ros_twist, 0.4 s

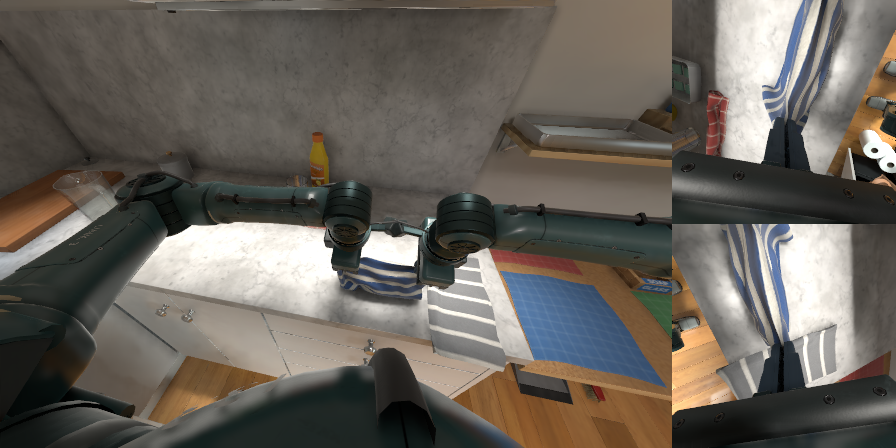R 429 -96 1050, 38 0 -93, 93 -1 38, 3. L 430 52 1048, 38 1 -93, -93 0 -38, 2. Base. Head 12 42. Camera 111 17 1431, 73 15 -67, 21 -98 0

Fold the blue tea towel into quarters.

right_twist: {linear: {x: -0.077, y: 0.000, z: -0.056}, angular: {x: 0.01, y: -0.21, z: 0.00}}
right_gripper: {position: 0.004}
left_twist: {linear: {x: -0.075, y: -0.002, z: -0.057}, angular: {x: 0.01, y: -0.21, z: 0.00}}
left_gripper: {position: 0.003}
cmd_vel: {linear: {x: 0.000, y: 0.000}, angular: {z: 0.000}}
head: {pan: 0.00, tilt: 0.00}
